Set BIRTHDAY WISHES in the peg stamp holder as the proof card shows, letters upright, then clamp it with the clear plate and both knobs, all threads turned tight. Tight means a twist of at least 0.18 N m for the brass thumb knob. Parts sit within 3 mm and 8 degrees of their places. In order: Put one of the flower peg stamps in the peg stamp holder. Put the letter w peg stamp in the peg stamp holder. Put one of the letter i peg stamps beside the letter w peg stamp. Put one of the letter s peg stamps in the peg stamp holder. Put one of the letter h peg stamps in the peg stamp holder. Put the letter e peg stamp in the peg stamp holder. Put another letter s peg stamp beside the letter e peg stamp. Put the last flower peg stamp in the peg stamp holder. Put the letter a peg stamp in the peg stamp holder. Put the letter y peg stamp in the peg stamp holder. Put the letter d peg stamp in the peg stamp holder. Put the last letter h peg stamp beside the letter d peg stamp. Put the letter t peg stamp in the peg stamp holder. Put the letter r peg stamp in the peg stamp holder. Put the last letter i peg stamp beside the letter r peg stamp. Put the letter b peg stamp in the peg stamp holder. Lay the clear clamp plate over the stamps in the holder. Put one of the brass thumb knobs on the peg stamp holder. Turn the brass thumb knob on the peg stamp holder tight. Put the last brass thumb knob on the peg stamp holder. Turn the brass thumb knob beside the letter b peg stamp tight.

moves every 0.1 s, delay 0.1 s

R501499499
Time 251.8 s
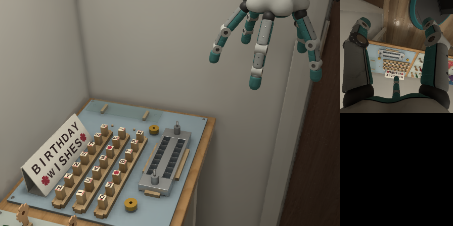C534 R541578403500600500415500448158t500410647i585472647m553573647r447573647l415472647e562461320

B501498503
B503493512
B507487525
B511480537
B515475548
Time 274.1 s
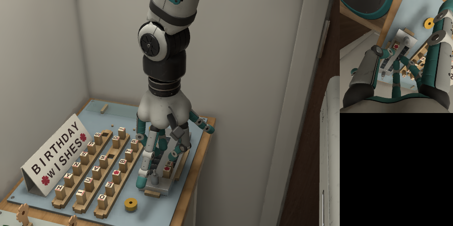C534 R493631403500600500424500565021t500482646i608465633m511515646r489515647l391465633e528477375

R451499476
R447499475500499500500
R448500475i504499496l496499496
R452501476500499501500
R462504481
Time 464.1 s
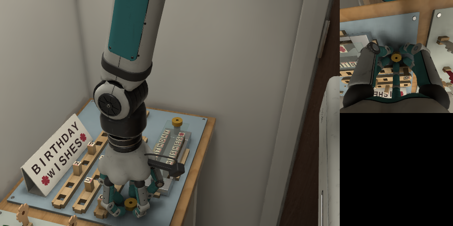C534 R479647383500600500403500477036t500474646i525492647m516521646r485520646l475492647e511488369

Rt500503501i496501500m498498501r502498500l503501500
Rt500504501i495502500m497497501r503496500l505502500
Rt500505500i495502500
Rt500506500i494502500m497495500r503496500l505502500
Rt500506500i494502500m496495500r503496500l505502500
Rt500505500i494502500m496495500r503496500l505502500
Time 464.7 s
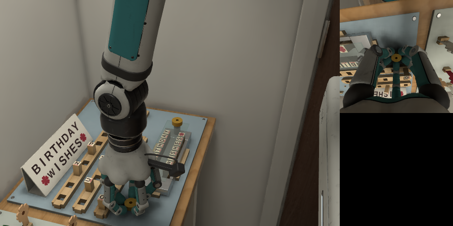C534 R479647383500600500403500477024t500481647i518494647m512516647r488516647l481494647e511488369

Rt500500499i498501499m498497499r500500499l506502499
Rt500504497i495502497m497495497r503496497l505501497
Rt500508496i490503494m494492494r506492495l509502495
Rt500509496i489503494m494491494r507491495l509503494
R501496501
R501491501l509503495
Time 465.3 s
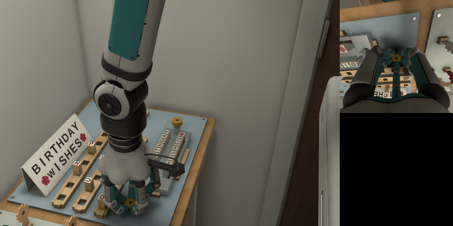C534 R479647383500600500403500477021t500482647i516494647m511515647r489516646l483495647e512488369

R501483500i490504495r505491495
R501475500
R501470500500498500500
R502470501500494500500
R503476503500483500500
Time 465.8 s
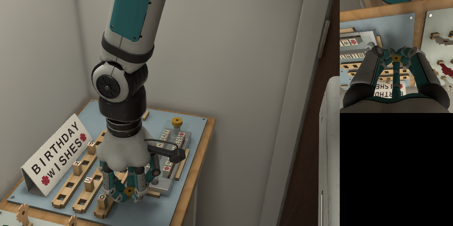C534 R479635383500600500403500474021t500482647i516495647m511515647r489516646l483495647e520479366

R506484506500468500500
R508492509500457500500
R509496511500453500500
R511499512500452500500
R512499512500452500500
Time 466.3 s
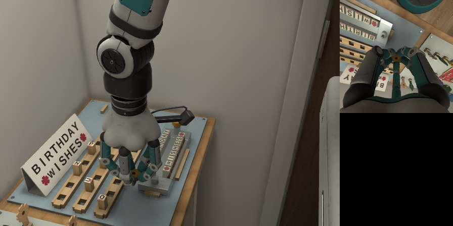C534 R483629387500600500440500420021t500482647i516495647m511515647r489516646l483495647e524476367

R512499512500452500500
R512499513500451500500
R512500513501451500500
R510501511501451500500
R509501509500454500500
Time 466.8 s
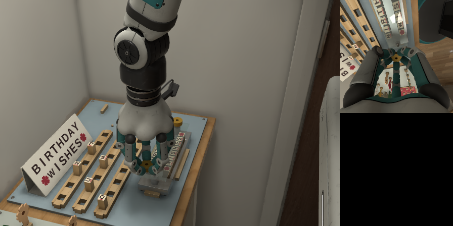C534 R489630393500600500525500403021t500482647i516495647m511515647r489516646l483495647e527475371

R507501506500462500500
R505501504500473500500
R503500502501486500500i491504495r504491495l510502495
R501499501500495500500
R501499500
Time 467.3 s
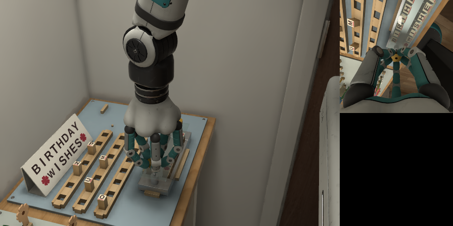C534 R491631396500600500569500428021t500482647i516495647m510515647r489515646l483494647e528476372

hold
R501500500
R501502500
R501504500
R501504500
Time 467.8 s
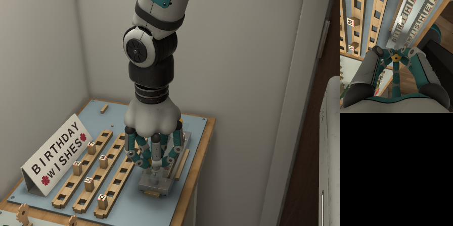C534 R491631396500600500570500428021t500482647i516495647m510515647r488515646l483494647e527476373

R501504500m496491495l509504495
R501504500
R501504500
R501504500
R501504500
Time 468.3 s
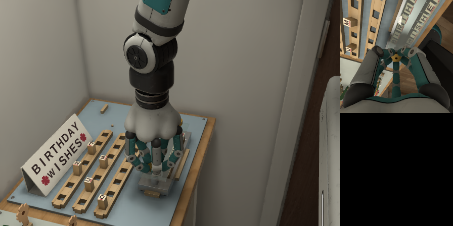C534 R491634396500600500570500428021t500482647i516495647m511515647r488515646l483495647e525478374

hold
R501501500500505500500
R501500500500524500500
R501500500500542500500
R501500500500551500500
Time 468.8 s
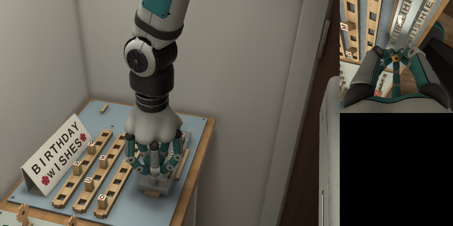C534 R491635396500600500551500414021t500482647i516494647m511515647r489516646l483495646e525479374

R501500500500553500500
R501500500500553500500
R501500500500553500500
R501500500500553500500r504491496l510502495
R501500501500553500500
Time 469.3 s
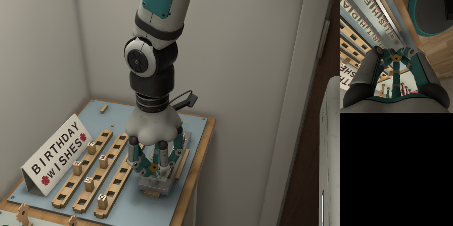C534 R491635396500600500458500409021t500482647i516494647m511515647r489516646l483495646e525479374

R501500501500553500500
R501500501500553500500
R501500501500553500500
R500500501500553500500
R500500501500553501500m493492495l510501496
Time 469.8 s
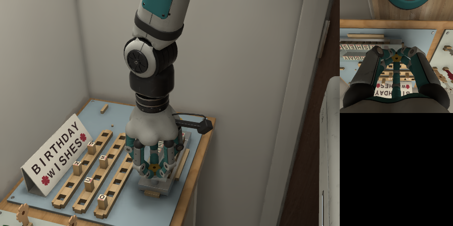C534 R491635396500600500401500484021t500482647i517494647m512515647r489516646l483495646e524479374

R501500501500553501500
R501500501500553500500
R501500501500553500500
R501500501500553500500
R501500501500553500500
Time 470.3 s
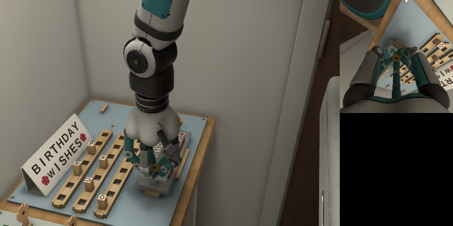C534 R491635396500600500431500573021t500482647i517494647m511515647r489516646l483495647e524479374

R501500501500553500500
R501500501500553501500
R501500501500553501500
R502500501500552500500
R502500501500552500500i490506495r503491496l510502495
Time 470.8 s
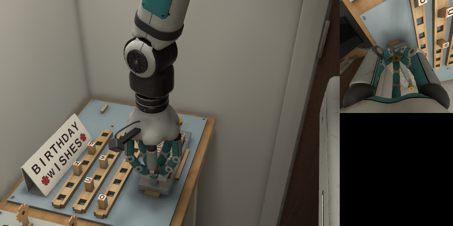C534 R491635396500600500522500598021t500482647i517494647m511515647r489515646l483494647e524479374

R502500501500553500500
R502500501500553500500
R502500501500553500500
R502500501500553500500
R502500501500553500500
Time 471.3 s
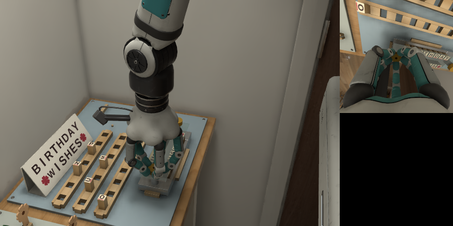C534 R491635396500600500593500537021t500482647i516495647m510515647r488515647l483494647e525479374

R502500500500553500500
R502500500500547500500i491504495m496492496l511503494
R502500500500527500500
hold
hold
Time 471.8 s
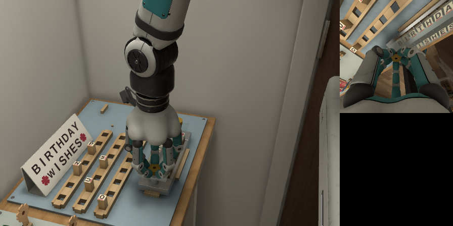C534 R491635396499600500594500466021t500482647i516495647m510515647r488515647l483494647e525479374

Rt500507497i492504495m496493496r504492496l510503495
Rt500503499i496502498m498497498r502496498l504501498
Rt500499500i500500501m500501500r499500500l499500500
Ri501500500
Rm501501500r499501500
Rt500499500i501500500l499500500
Rt500498500i502500500m502502500r499502500l498499500
Rt500495500i506498500m503504500r497504500l495499500
Rt500495499i506498499r498504500l496499499
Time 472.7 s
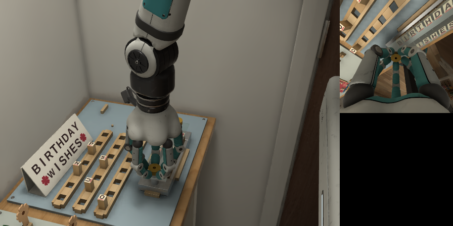C534 R491635396500600500594500466028t500478647i519494647m512518647r486517647l479493647e525479374

Rt500498499i504499499m502502500r500502500
Rl499500500
R500499500500485500500
R500499500500464500500
R501499500500451500500
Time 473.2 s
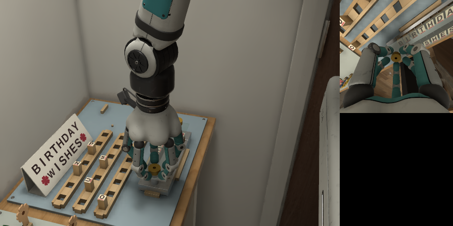C534 R491635396500600500600500490033t500476646i523493646m514519647r486519647l477492647e524479374

R501500500500448500500
R501500500500447500500
R501500500500447500500
R501500500500447500500
R501500500500447500500
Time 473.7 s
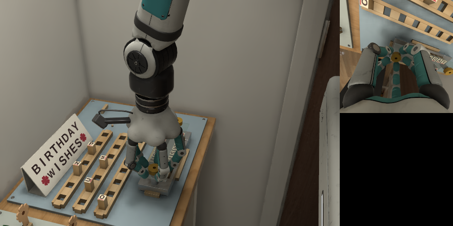C534 R491636396500600500564500577033t500476646i523493646m514519647r486519647l477492647e524479374

R501500500500447500500
R501500500500447500500
R501500500500448500500
R501500500500448500500
R501500500500447500500
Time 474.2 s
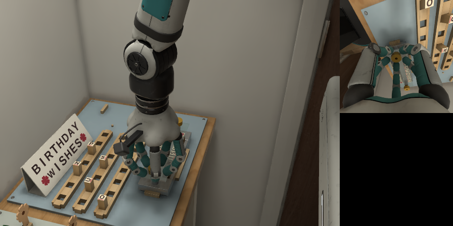C534 R491636396500600500473500596033t500476646i523493646m514519647r486519647l477493647e524479374

R500500500499447500500
R500499500499447500500
R501499500500447500500
R502499500500447500500
R501500500500448500500
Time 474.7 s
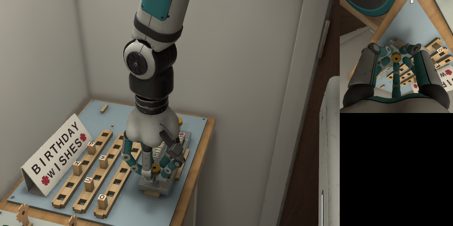C534 R491636396500600500405500531032t500476646i523493646m514519647r486519647l477493647e524479375

R501500501500448500500
R501499500500447500500
R501499500500447500500
R501499500500447500500
R501499500500447500500
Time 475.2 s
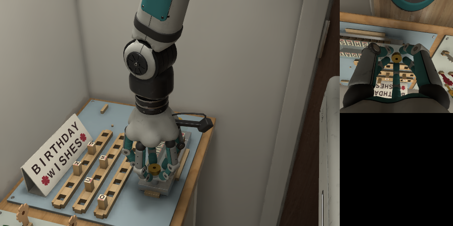C534 R491636396500600500421500439032t500476646i523493646m514519647r486519647l477493647e524479375

R501499500500447501500
R501500500500447501500
R501500500500448500500
R501499500500448500500
R501499500500447500500
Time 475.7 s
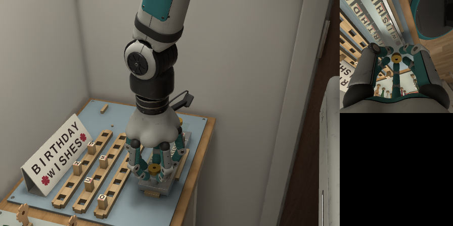C534 R491636396500600500506500400032t500476646i523493646m514519647r486519647l477493647e524479375

R501499500500447500500
R501499500500449500500
R501499500500465500500
R501499500500485500500
hold
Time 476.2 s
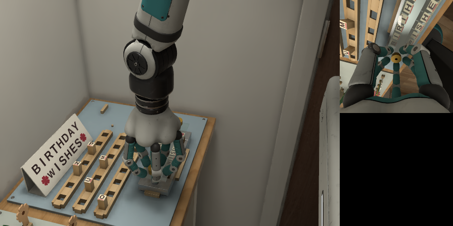C534 R491636396500600500570500428032t500476646i523493646m514519647r486519647l477493647e524479375

hold
Rt500501500i499500500m499499500r501499500l502500500
Rt500504500i496501500m497496500r503496500l505502500
Rt500505500l505502500
Rt500505500i495502500m497495500r503495500l506502500
Rt500505500i495502500m497495500r503495500l506502500
Rt500505500i495502500m498497499r501499499l501500499
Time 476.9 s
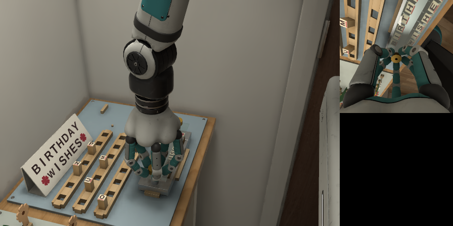C534 R491636396500600500570500428023t500481647i519494647m512516647r488516647l481494648e524479375

Rt500501500i499500500m498498499r502498499l503501499
Rt500503498i495501497m495494496r504494496l508503496
Rt500506496i491503494m493491494r507490494l513504494
R501500500i491503495l512504494
R501500500500501501500
R501499500500517501500i492502496r506492495
R501499500500538500500
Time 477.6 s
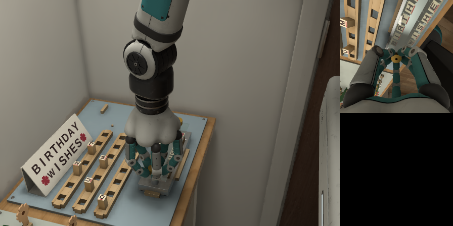C534 R491636396500600500567500426020t500482646i517495646m511514647r489515647l482494647e524479375

R501500501500550500500m493493495
R501499501500553500500t500507497i491503496m492492495r506491495l512504494
R501499500500553500500t500508496i489504494m491490493r507489494l513504493
R501500500500553500500m490490493r507488493l514505492
R501499500500553500500
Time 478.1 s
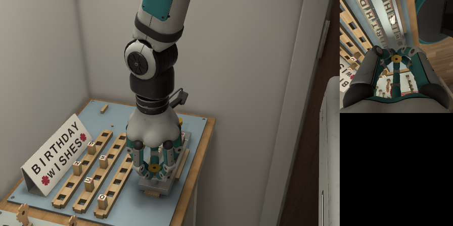C534 R491636396500600500482500402020t500483646i517494646m511514647r490515647l483494647e524479375

R501499500500553500500
R501500500500553500500
R501499500500553500500
R501499501500553500500
R501499501500553500500
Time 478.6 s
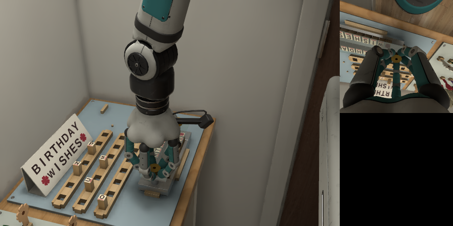C534 R491636396500600500408500460020t500483646i517495646m511514647r490515647l483494647e524479375

R501499501500552500500
R500499501500552500500
R501499501500553501500
R501499501500553501500
R501499501500553500500
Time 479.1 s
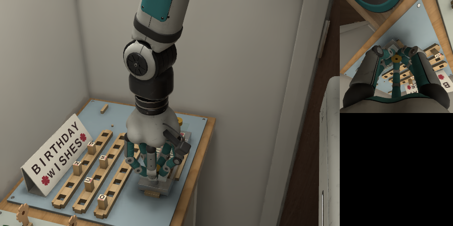C534 R491636396500600500415500553020t500483646i517495646m512514647r490514647l483494647e524479375

R501499501500553500500
R501499501500553500500
R501499501500553500500
R501499501500553501500
R501499501500553501500
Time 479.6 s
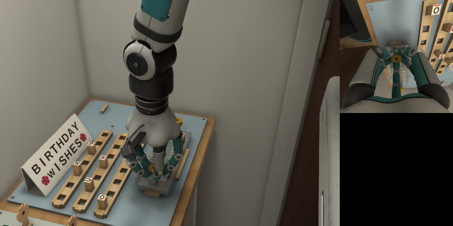C534 R491636396500600500496500600020t500482646i517494646m511514647r490514647l483494647e524479375

R501499501500553500500
R501499501500553500500
R501499501500553500500i488504493m489491493r506489494l513505493
R501499501500553500500
R501499501500553500500
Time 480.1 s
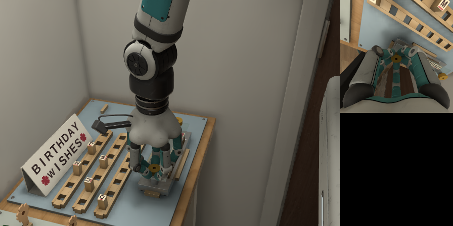C534 R491636396500600500581500559020t500482646i517494646m511514647r489514647l482494647e524480375

R501499500500553500500
R501499500500553500500
R501499500500550500500
R501499500501533500500
R501499500501513500500t500509495i489503494r508490493
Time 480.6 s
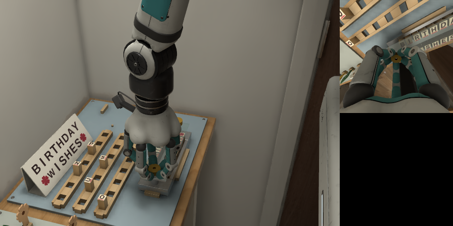C534 R491636396500600500596500471020t500482646i517495646m510514647r489514647l482494647e524480375

hold
Rt500507496i491502495m492492494r507491494l512506494
Rt500505497i494501497m494495496r504494496l508504496
Rt500502499i498500499m498498499r502498499l503501499
Rt500500501i499500500m499500500r500500501l500499500
Rt500499500i501500500m500501500r499500500
Rr500500499l499500500
Rt500499499i501500499m500501499r500501499
Rt500497499i502499499m501502499r499502499l497499499
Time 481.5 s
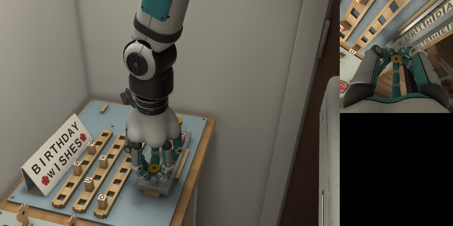C534 R491636396500600500594500466024t500481646i519494646m512516647r488516647l480493648e524480375

Rt500496500i504499500m503504500r497504500l495499499
Rt500497500i503499500m502503500r498503500l496499499
hold
R501500500500498500500t500499500m501501500
R501500500500481500500i501499501l501500500
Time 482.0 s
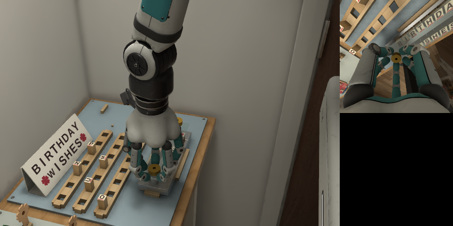C534 R491636396500600500594500467031t500477646i522493646m514519647r486519647l476492647e524480375

R501499500500460500500l501500500
R501499500500450500500
R501499500499448500500
R501499500499447500500
R501499501500447501500
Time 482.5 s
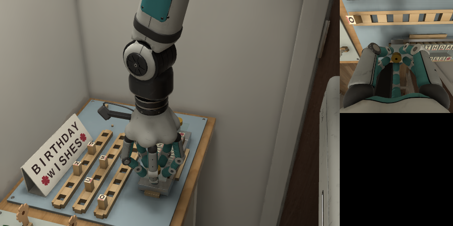C534 R491636396500600500587500550032t500476646i523492647m514520647r486519647l477492647e524480375

R501500500500447501500
R501500500500447500500
R501499500500447500500
R501499500500447500500
R501499500500448500500
